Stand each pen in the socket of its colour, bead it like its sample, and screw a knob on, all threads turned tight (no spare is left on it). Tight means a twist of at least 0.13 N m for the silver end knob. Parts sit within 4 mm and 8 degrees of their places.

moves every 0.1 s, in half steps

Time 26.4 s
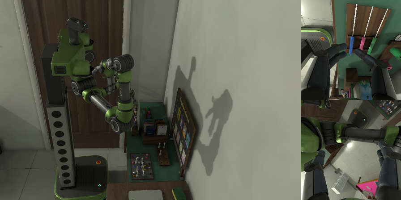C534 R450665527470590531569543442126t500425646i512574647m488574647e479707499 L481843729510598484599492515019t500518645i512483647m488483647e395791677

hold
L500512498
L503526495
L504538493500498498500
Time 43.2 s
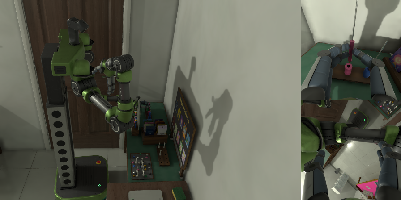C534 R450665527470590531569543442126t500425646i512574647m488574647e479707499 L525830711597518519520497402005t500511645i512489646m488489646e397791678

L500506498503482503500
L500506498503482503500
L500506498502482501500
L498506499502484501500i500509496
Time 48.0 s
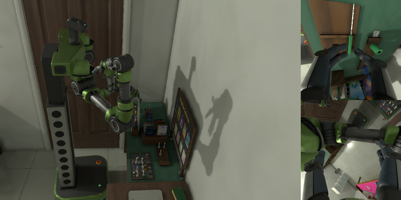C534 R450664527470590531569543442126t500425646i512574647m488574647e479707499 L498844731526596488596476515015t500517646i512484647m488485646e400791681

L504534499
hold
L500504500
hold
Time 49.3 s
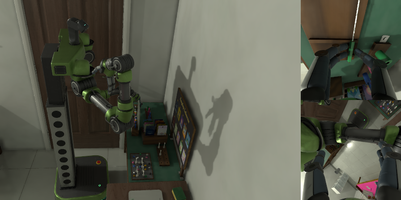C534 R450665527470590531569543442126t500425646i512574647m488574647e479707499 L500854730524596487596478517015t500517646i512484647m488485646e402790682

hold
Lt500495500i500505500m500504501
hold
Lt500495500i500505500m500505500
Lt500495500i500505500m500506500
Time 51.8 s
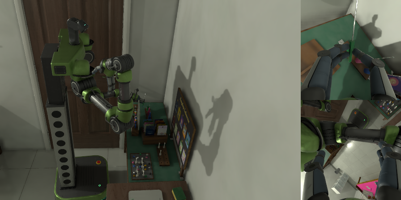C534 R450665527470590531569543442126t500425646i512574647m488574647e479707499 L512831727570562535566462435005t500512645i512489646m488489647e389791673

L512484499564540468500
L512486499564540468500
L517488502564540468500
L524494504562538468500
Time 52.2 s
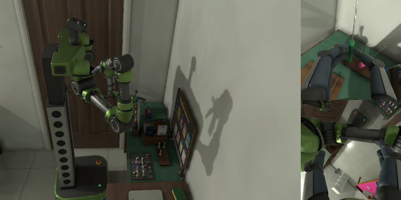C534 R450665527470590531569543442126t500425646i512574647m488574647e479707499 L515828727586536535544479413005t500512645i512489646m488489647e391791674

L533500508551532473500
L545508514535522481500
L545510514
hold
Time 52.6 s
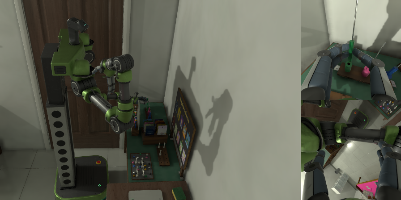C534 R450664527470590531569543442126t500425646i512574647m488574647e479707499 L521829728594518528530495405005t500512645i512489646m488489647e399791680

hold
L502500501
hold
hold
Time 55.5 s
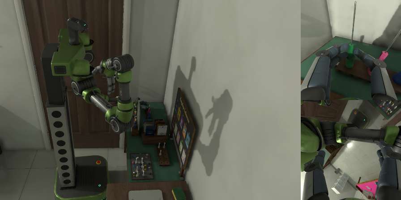C534 R450665527470590531569543442126t500425646i512574647m488574647e479707499 L523842728590520538539501408012t500515645i512486647m488486647e402790681

Lt500501500
L487498497
L469498489
L440488476504502499500
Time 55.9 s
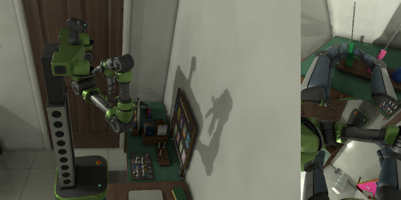C534 R450665527470590531569543442126t500425646i512574647m488574647e479707499 L521842727590521538539501408014t500516645i512485647m488485647e401791680

L412474460510504500500
L401468448524512498500
L410474444542522496500
L425484444558530492500
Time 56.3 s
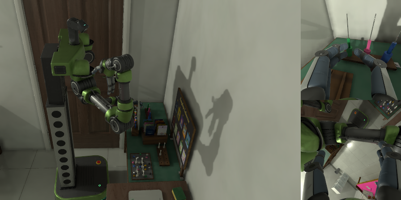C534 R450665527470590531569543442126t500425646i512574647m488574647e479707499 L507838719593514534532514406014t500516645i512485647m488485647e387791671

L439492445568536492500
L444496450570538491500
L449498451572540491500
L452496454570540491500
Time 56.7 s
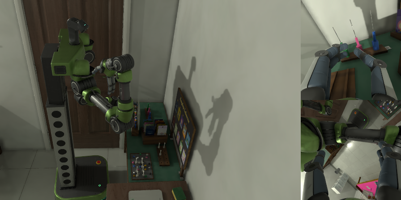C534 R450665527470590531569543442126t500425646i512574647m488574647e479707499 L499837710599500517515548413014t500516645i512485647m488485647e382790667

L454494456570540491500
L457494457569540489500
L459496459569542489500
L462494462569542489500
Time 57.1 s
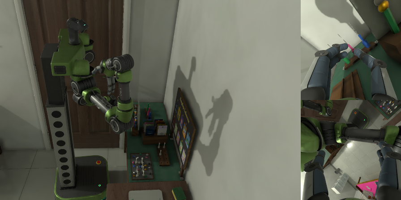C534 R450665527470590531569543442126t500425646i512574647m488574647e479707499 L492835703599492493502577436014t500516645i512485647m488485647e381790664

L465494465569544489500
L468492469567544490500
L470492468567546488500
L470492470567546488500
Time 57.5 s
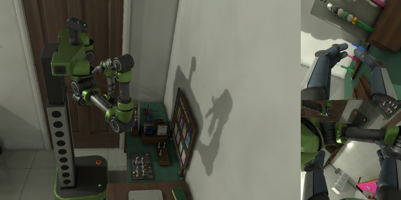C534 R450665527470590531569543442126t500425646i512574647m488574647e479707499 L487834697594494467495595469014t500516645i512485647m488485647e381790663

L472490472565546488500
L473490476566546490500
L476490477566546490500
L478490479566548490500
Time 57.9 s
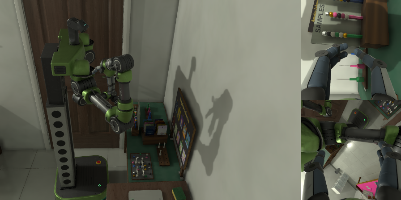C534 R450665527470590531569543442126t500425646i512574647m488574647e479707499 L483833692583505444498600506014t500516645i512485647m488485647e380790662

L479488481566548490500
L479488482566550492500
L479486482564550492500
L480486484565550494500
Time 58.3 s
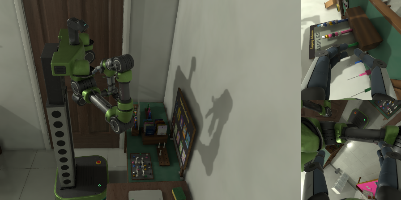C534 R450665527470590531569543442126t500425646i512574647m488574647e479707499 L480832688566525429508591540014t500516645i512485647m488485647e380790663

L482486486565550494500
L483486488565550494500
L483486490565550496500
L481486490564548499500
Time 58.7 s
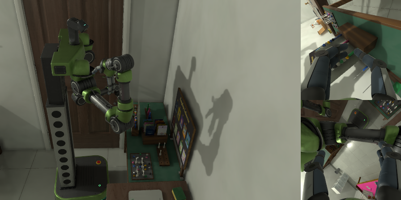C534 R450665527470590531569543442126t500425646i512574647m488574647e479707499 L477831686546550427525572565014t500516645i512485647m488485647e378789664

L482486492564548499500
L480486493564548501500
L480486495565548503500
L479488497565548505500
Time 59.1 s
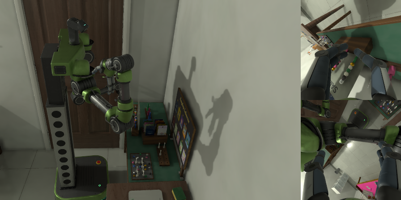C534 R450665527470590531569543442126t500425646i512574647m488574647e479707499 L473829685528574439543547577014t500516645i512485647m488485647e375789665

L479488499565548505500
L477488499567546506500
L474488502568546508500
L472488503566544510500
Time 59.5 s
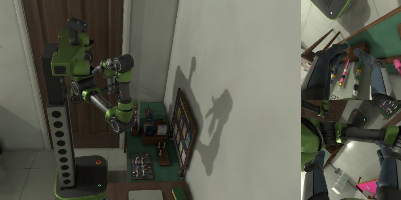C534 R450665527470590531569543442126t500425646i512574647m488574647e479707499 L470828686512593465562520576014t500516645i512485647m488485647e371789668

L470490505565542513500
L473492507559536512500
L477492506550528510500
L483494504534520506500
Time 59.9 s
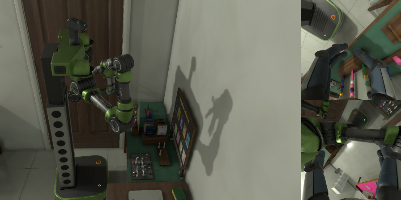C534 R450665527470590531569543442126t500425646i512574647m488574647e479707499 L465827687502600495575502566014t500516645i512485647m488485647e367788672

hold
hold
hold
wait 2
R497492503e500496502 L499494502e502494500
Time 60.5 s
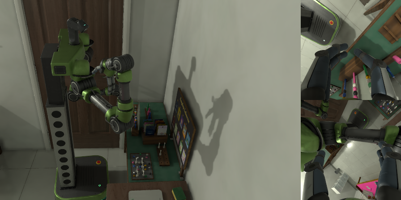C534 R450665527470590531569543442126t500425646i512574647m488574647e479707499 L465827687501600500577499564014t500516645i512485647m488485647e366787674

R497482503e500484502 L499482502e502482500
R497466503e500468502 L499466502500500500500e502466501
R497450503e500454502 L498450500e502454501
R496436501e502440500 L498438500e504448501
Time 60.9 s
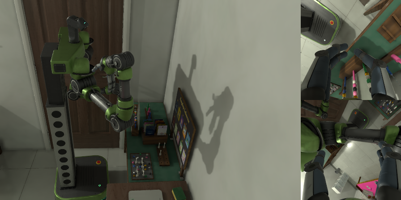C534 R450660527470590531569543442126t500425646i512574647m488574647e479703499 L465822687501600500577499564014t500516645i512485647m488485647e366783674

R496434501e502436500 L498434500e504446501
R496436501e500438500 L499438502e504446501
R497440503e500442500 L499440502e502446500
R497442503e500444502 L499442502e502446500
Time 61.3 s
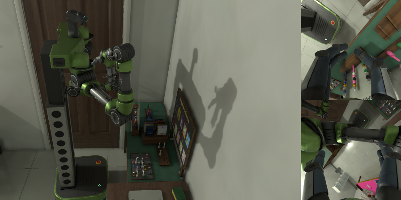C534 R450650527470590531569543442126t500425646i512574647m488574647e479693499 L465813687500600500577499564014t500516645i512485647m488485647e366775674

R497444503e500446502 L496444501e500444500
R495444503e500446502 L496444501e500444500
R495444503e500446502 L496444501e500444500
R495442503e500446502 L498444500e502444500
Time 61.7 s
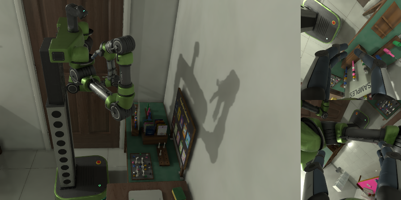C534 R450641527470590531569543442126t500425646i512574647m488574647e479684499 L465804687500600500577499564014t500516645i512485647m488485647e366766674

R497444503e500446502 L499444502e502444500
R497442503e500444502 L499444502e502444500
R497444503e500446502 L499444502e502444500
R496444501e500446500 L498444500e502444500
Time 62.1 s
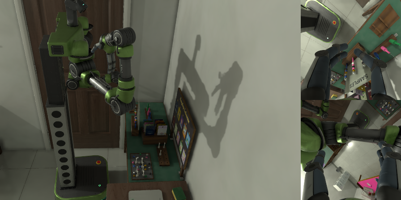C534 R450633527470590531569543442126t500425646i512574647m488574647e479675499 L465795687500600500577499564014t500516645i512485647m488485647e366757674

R496444501e500446500 L496444501e500444500
R496448501e500452502 L496450501e500444500
R497458503e500462502 L497460503e498446500
Le500462500
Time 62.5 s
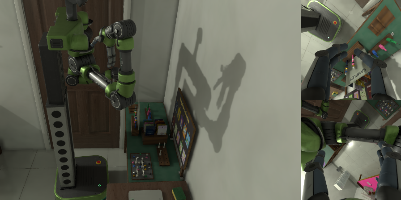C534 R450625527470590531569543442126t500425646i512574647m488574647e479667499 L465787687500600500577499563014t500516645i512485647m488485647e366749674

hold
hold
L498498500
hold
hold
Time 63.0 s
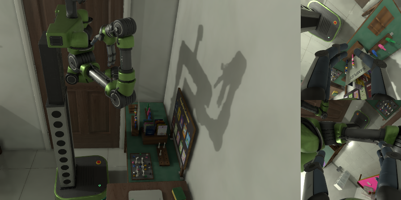C534 R450623527470590531569543442126t500425646i512574647m488574647e479666499 L465786687500600500577499564014t500516645i512485647m488485647e366746674

hold
B501500498
B503498492
B506496481
B511493468
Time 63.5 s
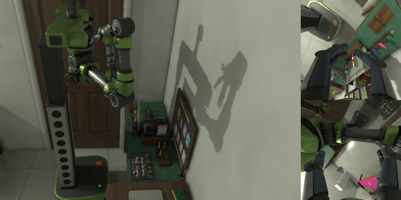C534 R449623525471590532568543440126t500425646i512574647m488574647e477666496 L467786685501600500579499562014t500516645i512485647m488485647e369746674

B515491457
B518489447
R501500497 B520487439
B523485431
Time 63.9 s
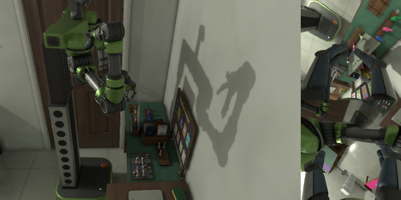C534 R443623513476590536558543431126t500425646i512574647m488574647e466666481 L485786669501600500587499549014t500516645i512485647m488485647e385746672

B525483425
B526483421
B526482419
B527482418
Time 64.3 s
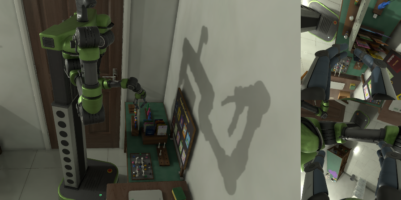C534 R432623499484590540544543421126t500425646i512574647m488574647e445666460 L503786644501600500595499531014t500516645i512485647m488485647e409746665

B527482419
B525483423
B523484428
B521486434
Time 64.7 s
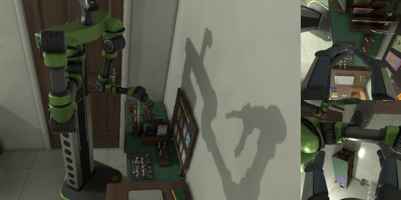C534 R414623484494590543522543412126t500425646i512574647m488574647e420666445 L519786606500600500600500506014t500516645i512485647m488485647e431746653

B519488442
B516490452
B513493463
B509495474
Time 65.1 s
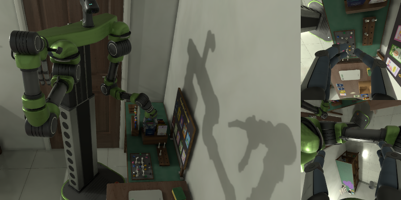C534 R401623478501590543509543410126t500425646i512574647m488574647e402666438 L523785583501600500600499492014t500516645i512485647m488485647e443746643

B505497486
hold
hold
hold
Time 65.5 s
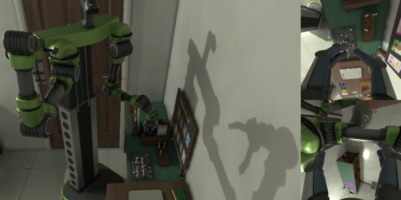C534 R399623477502590543507543410126t500425646i512574647m488574647e399666437 L524786579501600500599499489014t500516645i512485647m488485647e445746640

hold
hold
hold
E506502
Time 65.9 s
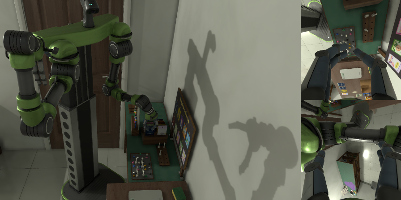C534 R399623477502590543507543410126t500425646i512574647m488574647e399666437 L524785579501600500599499489014t500516645i512485647m488485647e445746640

R499498506 E525508
E554517
E587528
E617537
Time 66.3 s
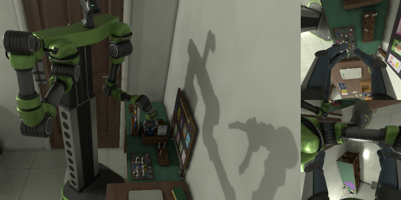C534 R399623477502590543507543410126t500425646i512574647m488574647e399666437 L524785579501600500599499489014t500516645i512485647m488485647e445746640

E641545
E657549
E663551
E658550
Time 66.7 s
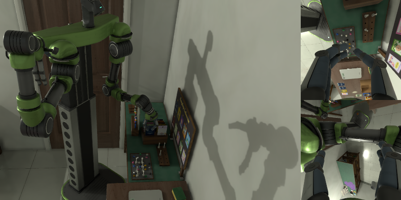C534 R399623477502590543507543410126t500425646i512574647m488574647e399666437 L524785579501600500599499489014t500516645i512485647m488485647e445746640

E644546
E621539
E590529
E555518
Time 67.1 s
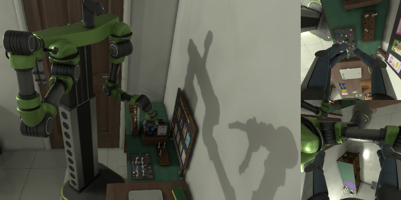C534 R399623477502590543507543410126t500425646i512574647m488574647e399666437 L524785579501600500599499489014t500516645i512485647m488485647e445746640

hold
hold
hold
hold
